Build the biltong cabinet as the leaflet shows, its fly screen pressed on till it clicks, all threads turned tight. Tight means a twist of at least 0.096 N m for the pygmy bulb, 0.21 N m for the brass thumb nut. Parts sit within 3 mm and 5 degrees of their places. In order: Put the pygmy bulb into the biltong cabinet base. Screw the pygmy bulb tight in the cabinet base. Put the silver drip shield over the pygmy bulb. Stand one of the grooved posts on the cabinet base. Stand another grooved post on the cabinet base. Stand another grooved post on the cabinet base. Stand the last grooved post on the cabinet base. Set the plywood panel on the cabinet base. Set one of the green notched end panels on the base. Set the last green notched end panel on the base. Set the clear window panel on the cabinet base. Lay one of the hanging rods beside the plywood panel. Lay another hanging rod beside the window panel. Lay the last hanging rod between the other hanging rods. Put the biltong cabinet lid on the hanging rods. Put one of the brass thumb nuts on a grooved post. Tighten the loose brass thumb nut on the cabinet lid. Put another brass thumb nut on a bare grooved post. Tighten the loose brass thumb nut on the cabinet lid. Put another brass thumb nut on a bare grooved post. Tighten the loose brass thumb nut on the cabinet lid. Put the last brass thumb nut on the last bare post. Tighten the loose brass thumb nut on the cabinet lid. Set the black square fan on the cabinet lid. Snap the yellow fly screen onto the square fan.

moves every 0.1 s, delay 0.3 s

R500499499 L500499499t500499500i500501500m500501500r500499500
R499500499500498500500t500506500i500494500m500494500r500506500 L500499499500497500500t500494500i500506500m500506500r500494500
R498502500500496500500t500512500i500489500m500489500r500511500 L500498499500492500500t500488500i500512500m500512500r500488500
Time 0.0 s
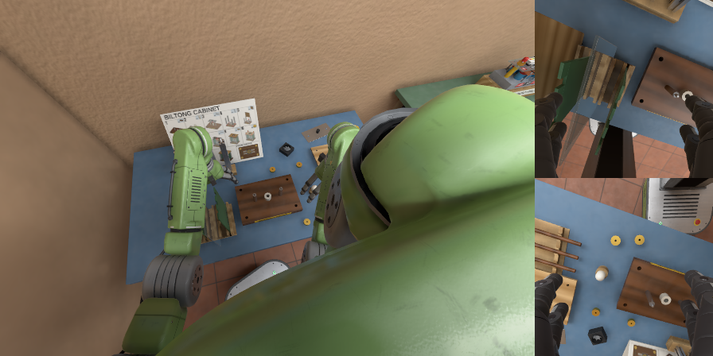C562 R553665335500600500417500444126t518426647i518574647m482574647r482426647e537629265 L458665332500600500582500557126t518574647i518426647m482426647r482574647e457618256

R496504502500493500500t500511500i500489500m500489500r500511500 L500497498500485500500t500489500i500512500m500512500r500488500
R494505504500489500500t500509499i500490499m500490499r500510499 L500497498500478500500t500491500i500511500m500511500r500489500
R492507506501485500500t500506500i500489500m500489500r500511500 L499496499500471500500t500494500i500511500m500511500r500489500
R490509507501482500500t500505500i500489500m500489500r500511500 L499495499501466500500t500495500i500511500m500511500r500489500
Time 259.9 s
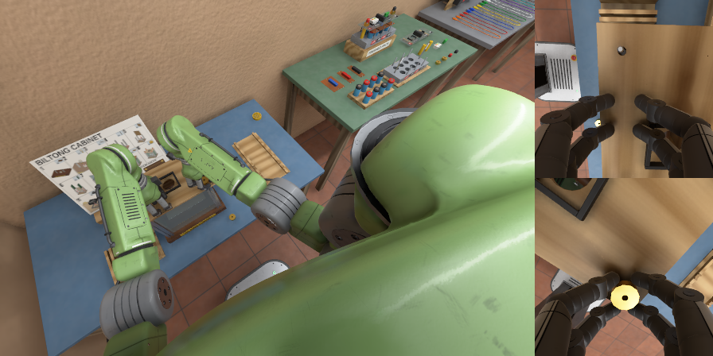C561 R448663338500600501529500596011t519488646i518515647m482510646r482490646e511607294 L415664317500600501442499581020t519519646i518482646m482482646r482518646e445614247

Rt500508497i500485494m500487495r500512495
R500501500499503500500t499509496i500484492m500485493r500514493
R500501500499521500500i500484493r500514493 Lm500499502
R500501499500541500500t499509496m500485493 Lr500502502
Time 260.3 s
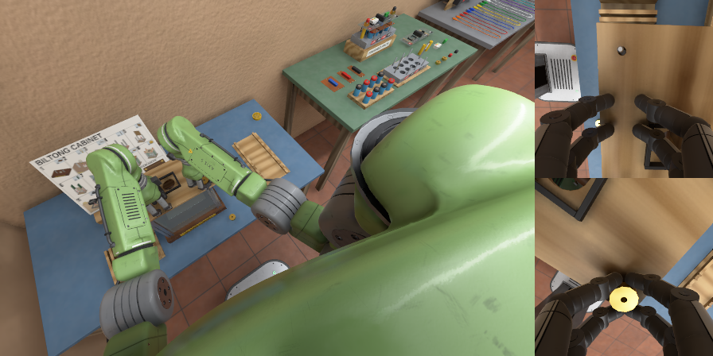C561 R448664338500600501529499596001t519492644i518509645m482507644r482494644e511608294 L415664317500600500442500581021t519519646i518482646m482482646r482518646e445614247

R500501499500552500500
R500501500500554500500
R500501500500554500500m500484493r500515493
R500501500500554500500
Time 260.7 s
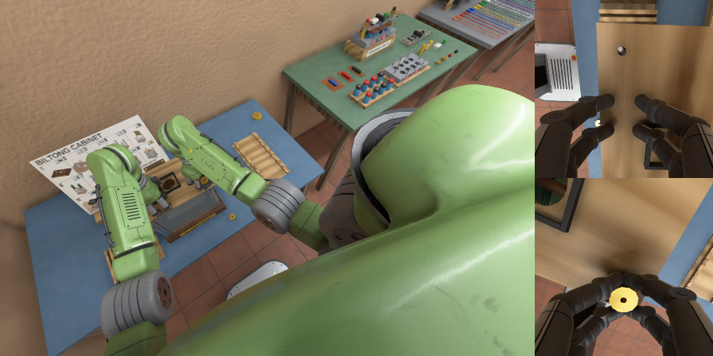C561 R448664338500600500556500583000t519493644i518507645m482506644r482494644e511609294 L415664317500600501442500581021t519519646i518482647m482482647r482518647e445614247

R500501500500554500500 Lr500503501
R500501500500553500500
R500501500500553500500
R500501500500553500500
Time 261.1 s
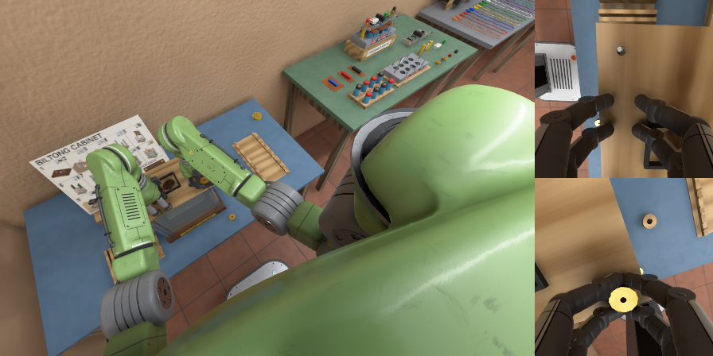C561 R448664338500600500598500519000t519493644i518506645m482506645r482494644e510613294 L415663317500600501442499581021t519519646i518482647m482481647r482517647e445614247

R500501500500553499500 Lm500500501
R500501500500554499500
R500501500500554500500 Lr500503500
R500501500500554500500t500509496m500487494r500513494
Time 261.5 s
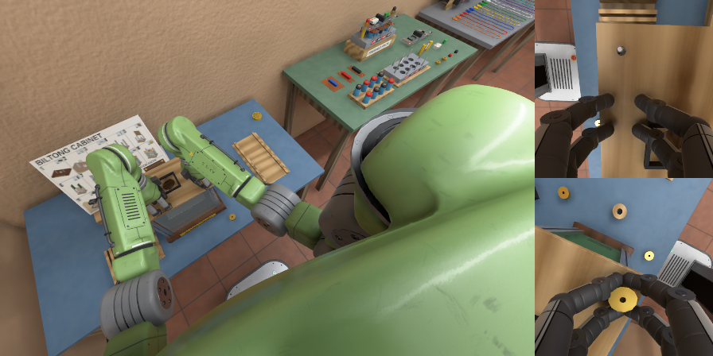C561 R448664338499600500583501444000t519492645i518506645m482504644r482495644e510617295 L415663317500600501442499581021t519519646i518482647m482482647r482517647e445614247

R500501501500553500500t500508497i500488494m500489494r500512495 Lr500504500
R500501501500553500500 Lr500503501
R501501500500554500500t499507497i500489495m500491495r500510495
R501501500500554500500t499506498i500490496m500491496r500509496
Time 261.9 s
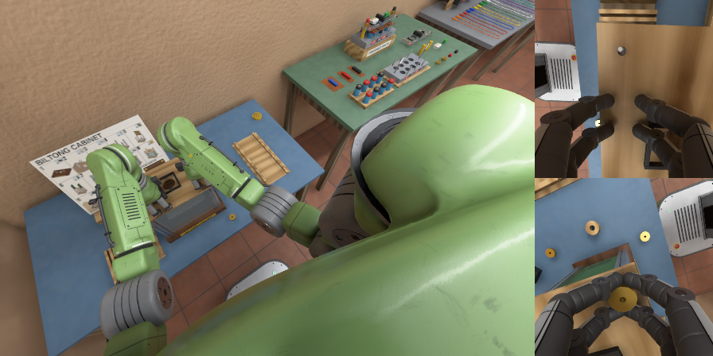C561 R448664338500600500519500402000t519492645i518506645m482504644r482495644e509620295 L415664317500600501442500581021t519519646i518482646m482482647r482518646e445614247

R500501500499554500500i500491496m500492496r500508496
R500501500499553500500t500504498i500493497m500494497r500506497 Lr500502501
R501501500500553500500t500504499m500494498r500505498
R501501500500554500500i500494498m500495498r500504498
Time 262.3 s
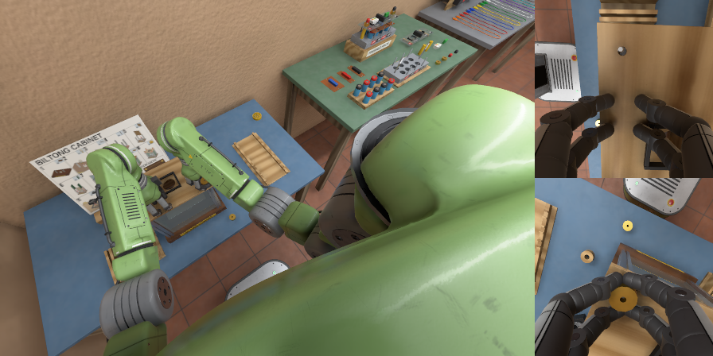C561 R448664338500600501444501417000t519492645i518506645m482505645r482495645e508623296 L415664317500600500442500581021t519519646i518482646m482482647r482519646e445614247

R500501500500554500500 Lr500502501
R500501500500550500500t499503499i500494498
R500501500500531500500t499500500i500498499m500499499r500500499 Lr500501501
R500499500500512501500t500494500i500505500m500506500r500493501
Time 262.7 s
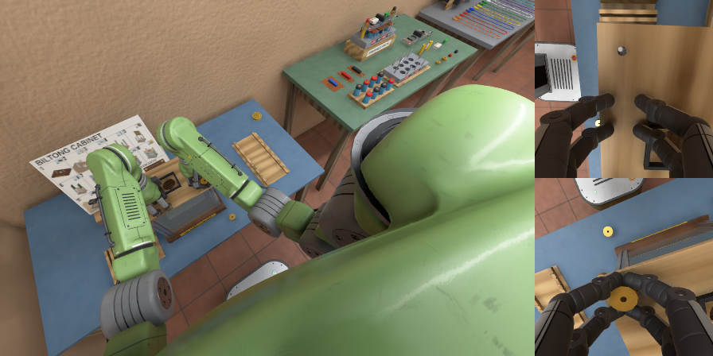C561 R448664338500600500402500481000t519492645i518507645m482506645r482495645e507626296 L415664317500600500442500581021t519519646i518482646m482481647r482519646e445614247

R500498500t500491501i500510501m500511501r500488502
R500496500501496500500t500490501i500511501m500511502r500487502 Lm500501501
R500497500500478500500i500509501m500510502r500489502 Lr500501501
R500499500500458500500t500498500i500504500m500504500r500495500
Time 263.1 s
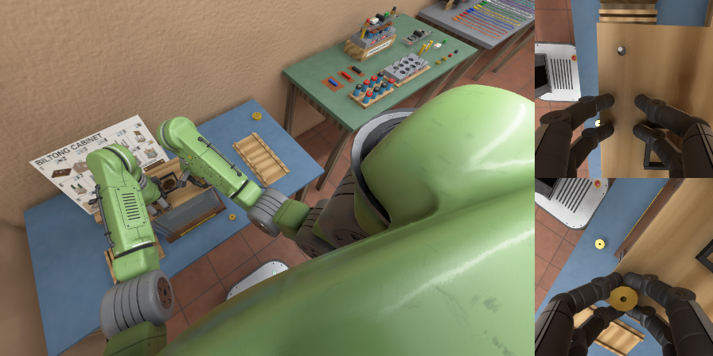C561 R448664338500600500404500529001t519491646i518508646m482508645r482494645e507627297 L415664317500600500442500581021t519519646i518482647m482481647r482518646e445614247

R500500500500448500500i500501500m500501500r500499500
R500500500500447500500i500499500m500499500r500501500
R499500501500447500500
R499500501500446500500r500501500
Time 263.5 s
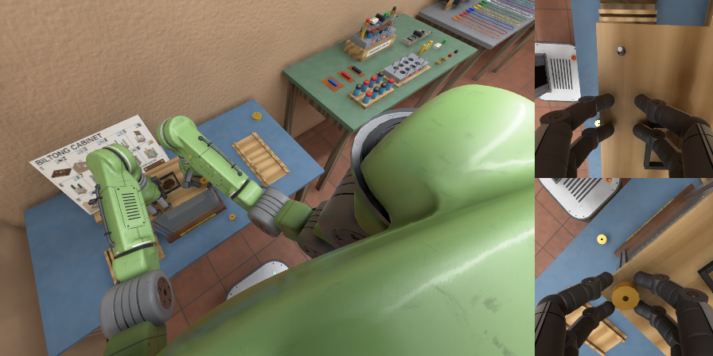C561 R448663338500600500400500498022t519481647i518519647m482519647r482481647e507626297 L415664317500600501442499581021t519519646i518482646m482482647r482519647e445614247

R500500500500447500500
R500500500500447500500 Lr500500501
R500500500500447500500
R500500500500447500500
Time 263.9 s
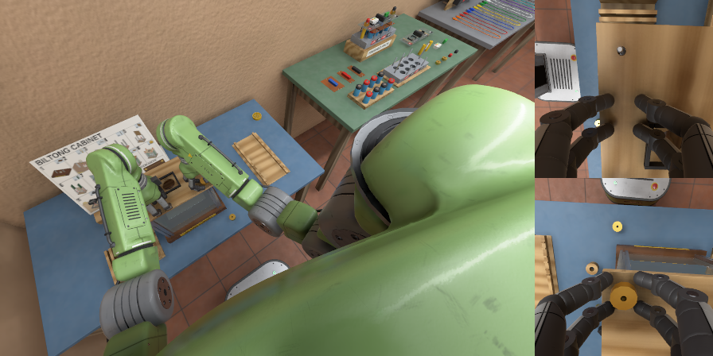C561 R448663338500600500431500428021t519481646i518518647m482519647r482481647e508623296 L415664317500600501442499581021t519519646i518482646m482482647r482519647e445614247

R500501501500447500500
R500501501500446500500 Lm500501501
R500500500500447500500
R500500500500447500500
